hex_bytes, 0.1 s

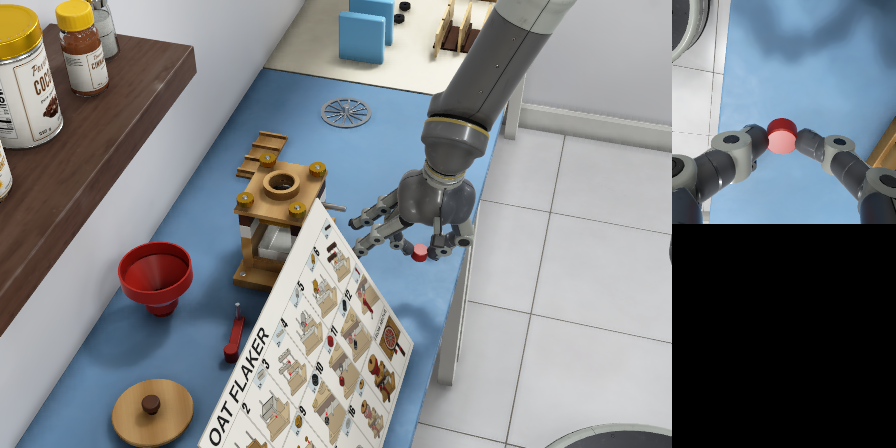R 127 1003 1049, -11 98 18, -99 -13 9, 19, tips 0 -24 175, 30 102 173, 0 18 177, -30 104 173. Base. Camera 1098, 0 67 74, 100 1 0

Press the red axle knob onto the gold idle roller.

80886381A6D77DA8BAF928008008008007F4807800800800800800800800800800
